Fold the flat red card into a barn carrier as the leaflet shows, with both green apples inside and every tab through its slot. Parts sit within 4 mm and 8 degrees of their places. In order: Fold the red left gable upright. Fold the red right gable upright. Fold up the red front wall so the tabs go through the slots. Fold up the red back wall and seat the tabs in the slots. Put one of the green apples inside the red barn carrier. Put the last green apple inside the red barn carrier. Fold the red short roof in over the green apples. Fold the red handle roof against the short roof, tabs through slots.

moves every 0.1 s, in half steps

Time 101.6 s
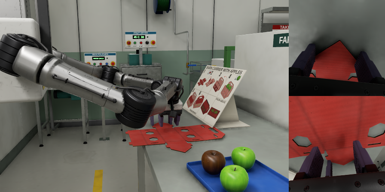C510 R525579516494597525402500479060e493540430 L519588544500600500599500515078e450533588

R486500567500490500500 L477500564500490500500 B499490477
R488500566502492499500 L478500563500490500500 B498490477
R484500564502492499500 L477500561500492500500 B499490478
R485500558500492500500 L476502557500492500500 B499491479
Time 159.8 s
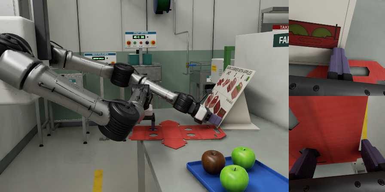C510 R495587524500597526400501498087e480550432 L584579523589545491490500400000e472527554

hold
hold
hold
hold
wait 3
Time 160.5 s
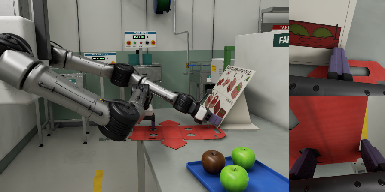C510 R495587524500597526400501498087e480550432 L584579523589545491490500400000e472527554

R500506503500500503500 L503500500
R499506508500502503500
R498506514501504502500 L506500501
R495504519502504503492
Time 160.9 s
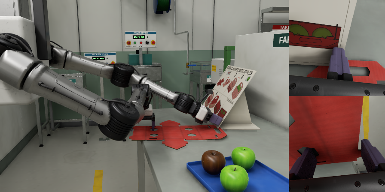C510 R496587525501597525400501500087e480550433 L584579523589545491490500400000e472527553

R494504518502502503500 L502500503
R492504516
R493506511
hold
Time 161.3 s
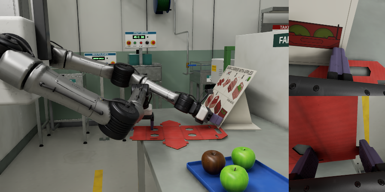C510 R495587527502597525400501502080e480550435 L585579523589545491490500400000e472527552

hold
hold
L498502501
hold
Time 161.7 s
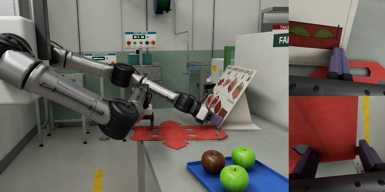C510 R495587527502597525400501502080e480550435 L585579523589545491490500400000e472527552

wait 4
L497504502
hold
hold
L497504502
hold
hold
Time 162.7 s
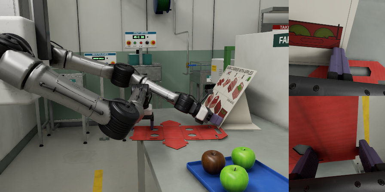C510 R495587527502597525400501502080e480550435 L585580523589545491490500400000e472528553

hold
hold
hold
hold
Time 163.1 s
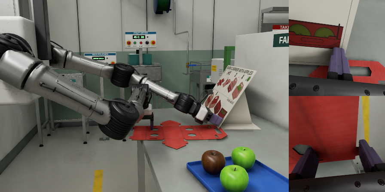C510 R495587527501597526400501502080e480550435 L584580524589545491490500400000e472528553

hold
hold
hold
hold
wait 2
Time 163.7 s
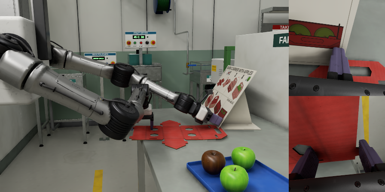C510 R495587527501597526400501501080e480550435 L584580524589545491490500400000e472528553

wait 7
R494506499
hold
hold
R492506499
hold
hold
hold
hold
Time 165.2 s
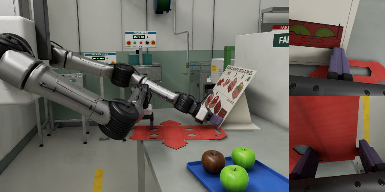C510 R495587527502597526400501501080e480550435 L584580524589545491490500400000e472528553

hold
hold
hold
hold
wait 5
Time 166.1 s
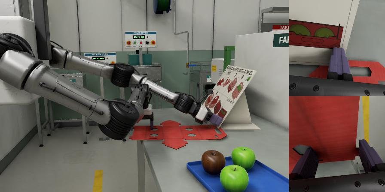C510 R495587527502597526400501501080e480550435 L584580524589545491490500400000e472528553

hold
hold
hold
hold
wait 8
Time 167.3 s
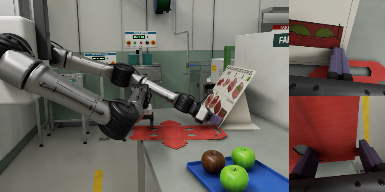C510 R495587527502597526400501501080e480550435 L584580524589545491490500400000e472528553

R490506500
R489504499
hold
R487504500
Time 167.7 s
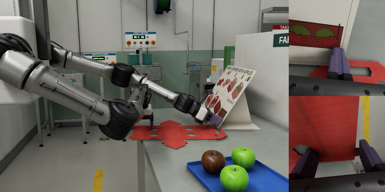C510 R495587527502597526400502501081e480550435 L584580524589545491490500400000e472528553

L500502500500500500500
hold
hold
hold
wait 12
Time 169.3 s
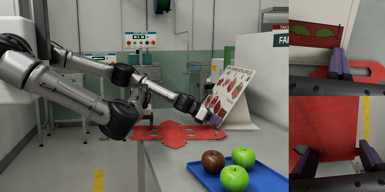C510 R494587527502597526400502501081e480550435 L584580524589546491490500400000e472527553

hold
hold
R487504500
hold
hold
R487504500
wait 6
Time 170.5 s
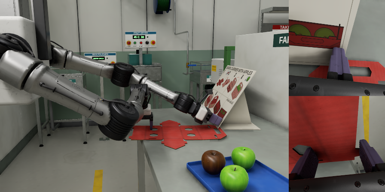C510 R494587527502597526400502501081e480550435 L584580524588546491490500400000e472527553

hold
hold
L503500500
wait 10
R487504500
hold
hold
hold
R487504500
hold
hold
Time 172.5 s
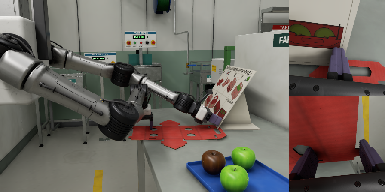C510 R494587527502597526400502501081e479550435 L584580524588546491490500400000e472527554

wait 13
R486504501
hold
R484504500
R483504501
hold
R483504501
hold
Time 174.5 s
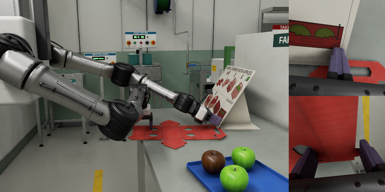C510 R494587527502597526400502501082e479551435 L584580524588546491490500400000e472527554

hold
R483504501
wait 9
R480504500
hold
R478504502499500506507
R478504502
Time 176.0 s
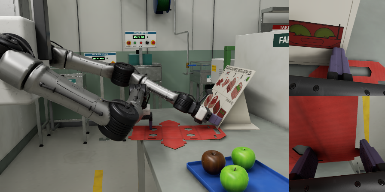C510 R494587527503597526400503501082e479551434 L584580524588546491490500400000e472527554

hold
R478504502
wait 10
R478504502
R476504501
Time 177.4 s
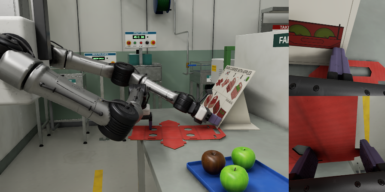C510 R493587527503597526400503502083e479551434 L583580523588547491490500400000e472527554

hold
R476504501
R474504503
R473504501
hold
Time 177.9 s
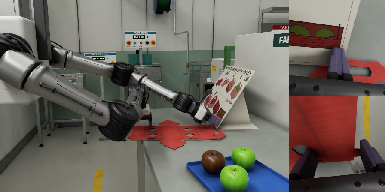C510 R493587527503597526400503502083e479551434 L583580523588547491490500400000e472527555

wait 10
R474504503
hold
R471504502
R470504504
R470504504
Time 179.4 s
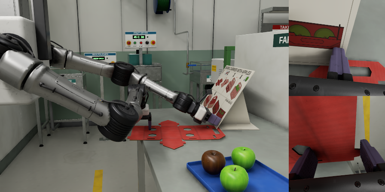C510 R492587527504597526400503502084e479551434 L583580523588547491490500401000e472526555

R468504502
hold
R470504504
hold
hold
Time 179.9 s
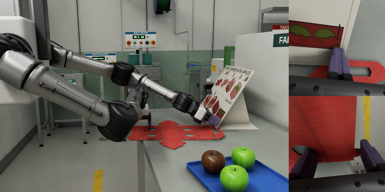C510 R492587527504597526400504502084e479551434 L582580523587548491490500401000e472526555

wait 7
R470502504
R468502505
R467504503
R465504504
hold
R465502504
hold
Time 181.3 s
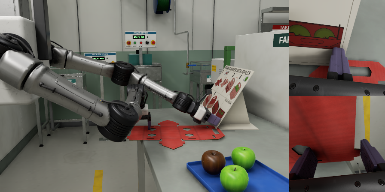C510 R492587527504597526400504502085e479551434 L582580523587548491490500401000e472526556

hold
R467504503
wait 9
R465504504500500513500
R465504504500500516500
hold
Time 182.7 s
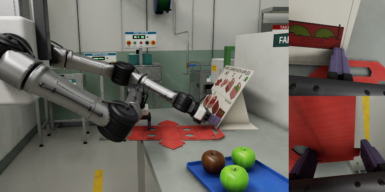C510 R492587527503597526400502502085e479551434 L582580523587548491490500401000e472526556

R465504504501498514500
R465504504500498516500
hold
R465506504
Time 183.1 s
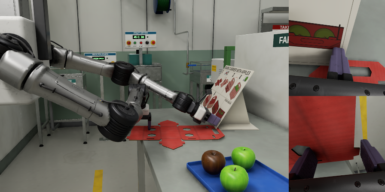C510 R492587527500597526400500501085e479551434 L582580523587548491490500401000e472526556

hold
hold
hold
R462506504
hold
hold
R462506504
hold
R461506505
hold
hold
hold
hold
hold
hold
hold
hold
hold
hold
hold
hold
hold
hold
hold
hold
hold
hold
hold
hold
hold
R462506504
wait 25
R462506504501500512500
hold
